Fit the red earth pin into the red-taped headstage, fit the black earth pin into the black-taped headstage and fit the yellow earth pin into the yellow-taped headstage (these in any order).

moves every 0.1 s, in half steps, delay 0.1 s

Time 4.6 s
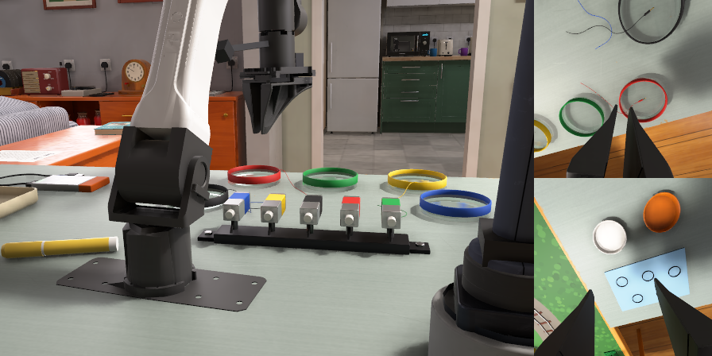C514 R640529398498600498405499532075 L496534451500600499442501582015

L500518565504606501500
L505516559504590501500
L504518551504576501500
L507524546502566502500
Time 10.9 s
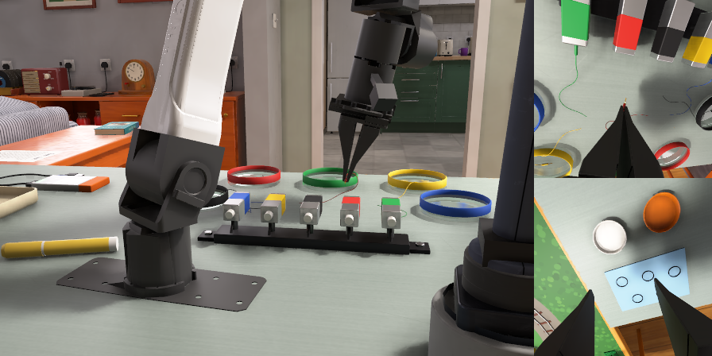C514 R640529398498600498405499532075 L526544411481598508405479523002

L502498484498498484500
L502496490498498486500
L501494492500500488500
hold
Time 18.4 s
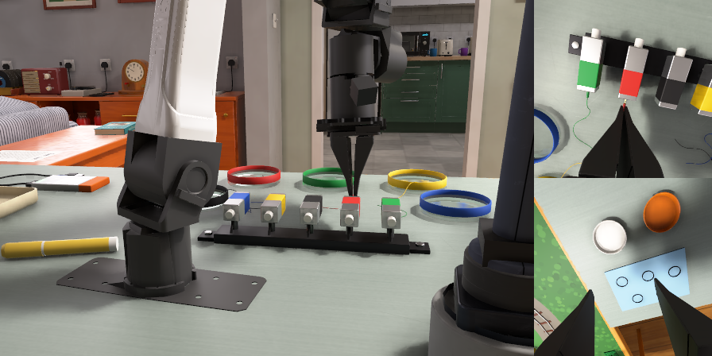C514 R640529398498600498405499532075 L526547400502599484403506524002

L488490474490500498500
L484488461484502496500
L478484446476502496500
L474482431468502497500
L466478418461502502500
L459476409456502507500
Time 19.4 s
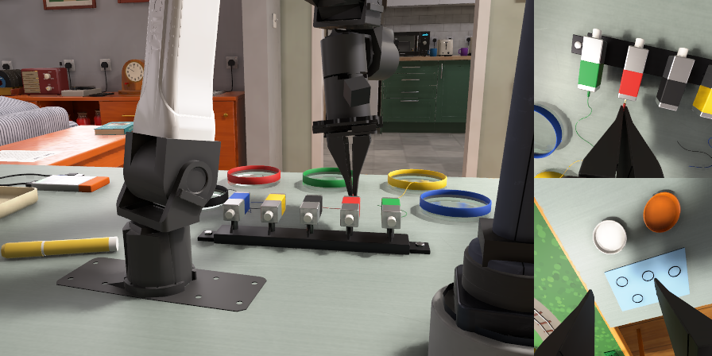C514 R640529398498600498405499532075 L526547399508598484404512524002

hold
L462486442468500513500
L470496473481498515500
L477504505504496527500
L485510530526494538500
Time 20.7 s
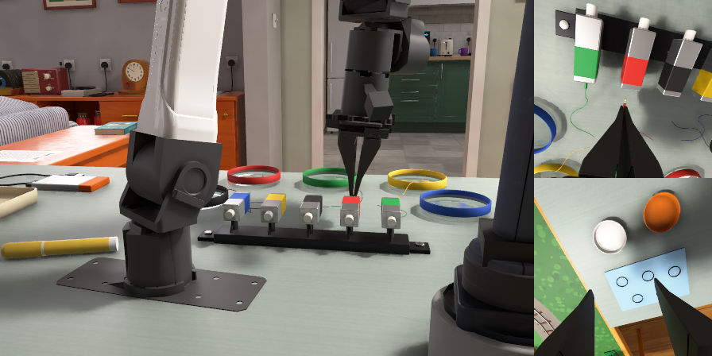C514 R640529398498600498405499532075 L527547404494600502403493524002

L499496494
hold
hold
hold
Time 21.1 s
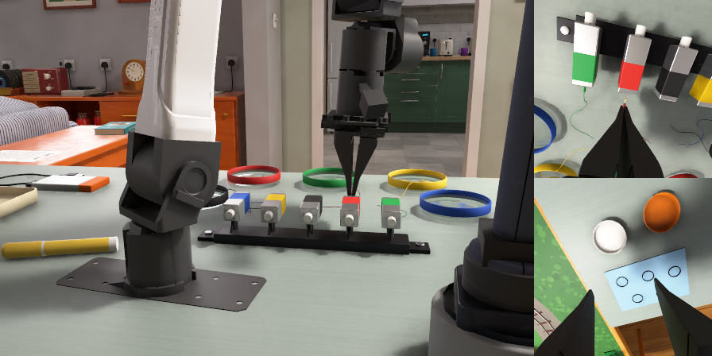C514 R640529398498600498405499532075 L526547403496600501403496524002

L501496496499502492500
L501494494500502490500
L501494492498500490500
L501492494498500488500
L501494496
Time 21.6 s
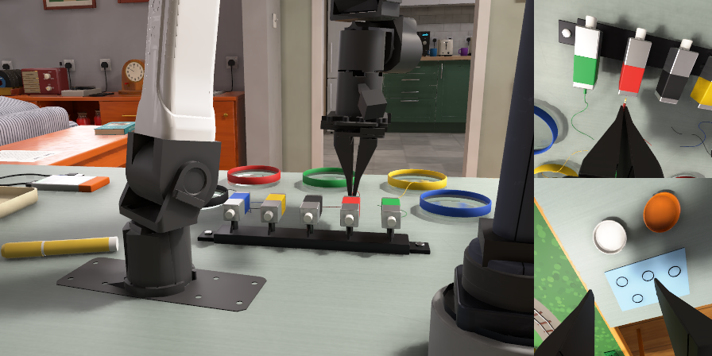C514 R640529398498600498405499532075 L526547402498600500403498524002

hold
L500496498501502494500
hold
hold
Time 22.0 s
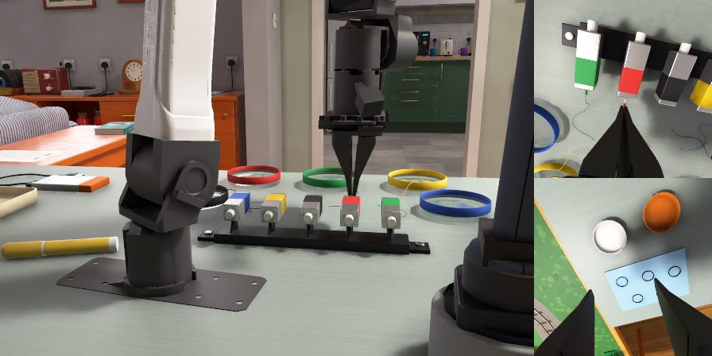C514 R640529398498600498405499532075 L526547402501600499403501524002

L502498498501502492500
L503500494500504490500
L501500492
L499498492498502490500
hold
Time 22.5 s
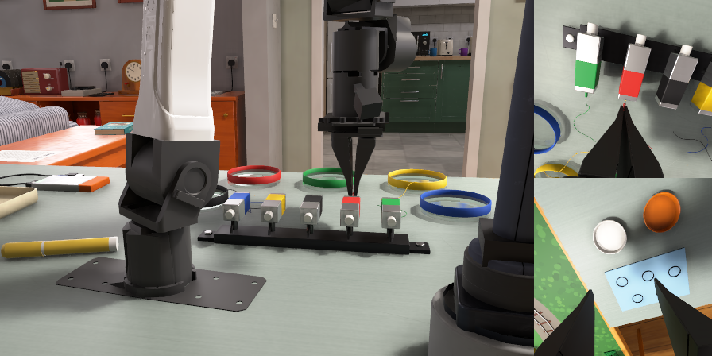C514 R640529398498600498405499532075 L526547401502600499403503524002

hold
L501498496
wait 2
L497496481493502493500
L491496466487502494500
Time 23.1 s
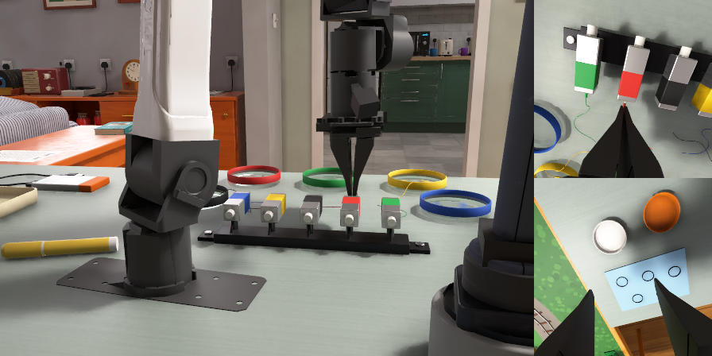C514 R640529398498600498405499532075 L526547401504600499403504524002

L483494451478502497500
L476494436472502500500
L467492424467502503500
L458492415463502506500
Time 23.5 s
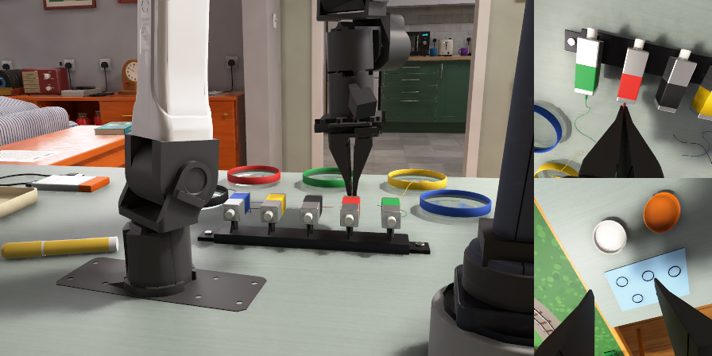C514 R640529398498600498405499532075 L526547399506600498403506524002

L456492414462504508500
hold
hold
L463494440468502513500
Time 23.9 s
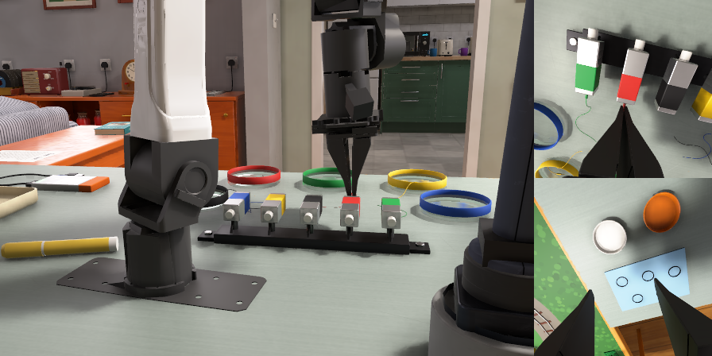C514 R640529398498600498405499532075 L526547399509600498403509524002

L471496465473500516500
L475496490479500529500
L482494513483500544500
L492492527484502550500
L502492539491504547500
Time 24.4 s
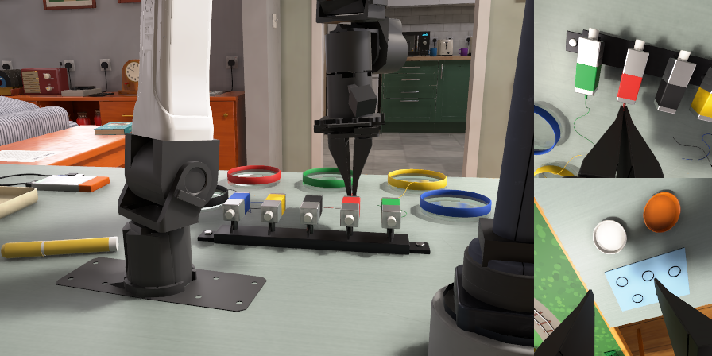C514 R640529398498600498405499532075 L526548400500600491403502523002

L508490529496502526500
L505492509495502503500
L493494491495500495500
L490494484493500491500
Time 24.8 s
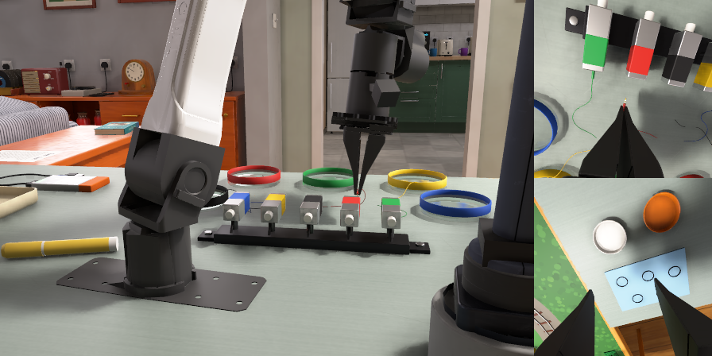C514 R640529398498600498405499532075 L528547405489599490403492524002

L491496482494500489500
L494494487496500487500
L499494494
hold
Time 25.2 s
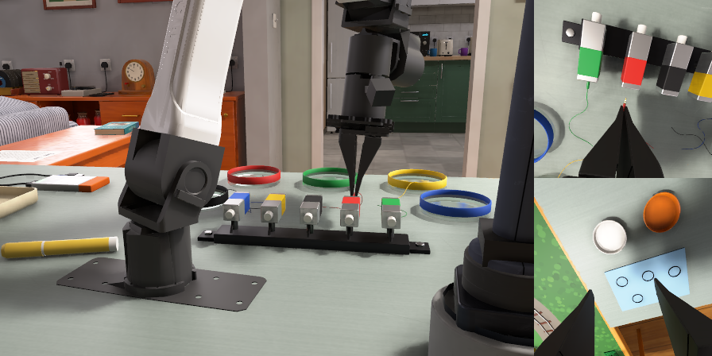C514 R640529398498600498405499532075 L526547403491599486403494524002

hold
L502496500501502492500
L502494500
hold
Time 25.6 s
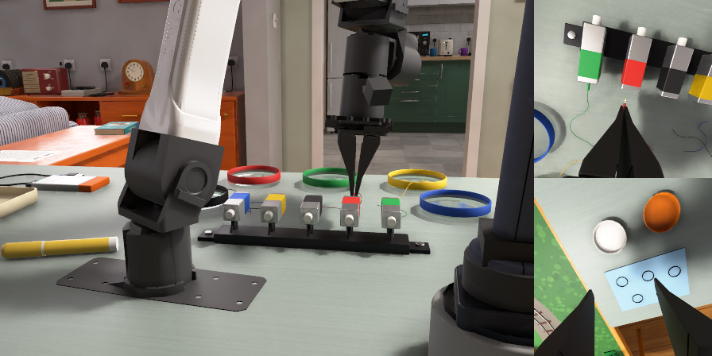C514 R640529398498600498405499532075 L527547403493599486403496524002

L500494498
L499494496501502492500
L499494494500502490500
L499494492498502488500
L501494494
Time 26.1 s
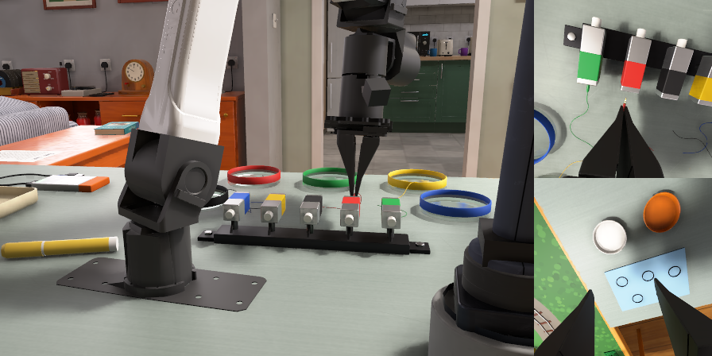C514 R640529398498600498405499532075 L526547402493599486403497525002

hold
hold
hold
L501494496500500490500
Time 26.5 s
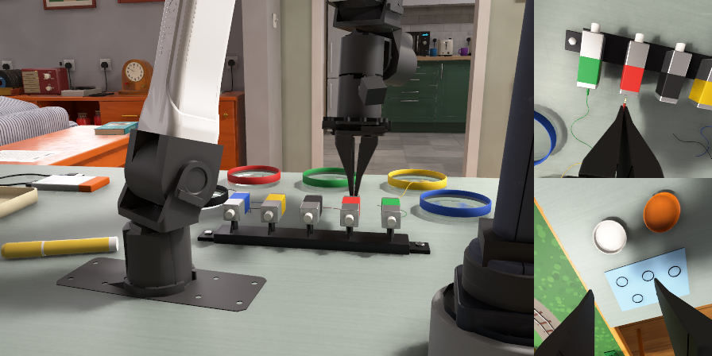C514 R640529398498600498405499532075 L526547401496599485403500525002

L501494494500500488500
L500494490498500488500
L500494490498500488500
L499494492
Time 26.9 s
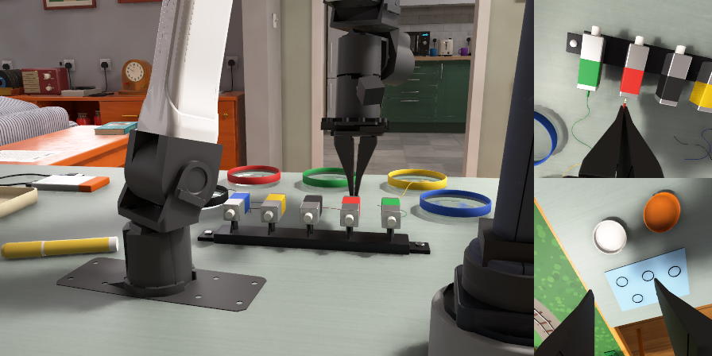C514 R640529398498600498405499532075 L526547400498599484403502525002

L499494494500500490500
hold
hold
hold
